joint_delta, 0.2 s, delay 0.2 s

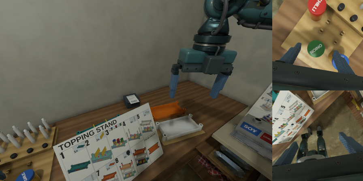R joints 133 41 -102 105 -55 98 -117, 384 -162 1264, 0 0 -100, 0 -100 0, 110. L joints 78 113 -106 124 57 -58 73, 260 539 944, 21 27 -94, 77 -64 -1, 85. Torso joints 479. Base. Camera 120 1 1431, 86 1 -51, 1 -100 0

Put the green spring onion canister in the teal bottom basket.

L494489483487488520512500 B500500500
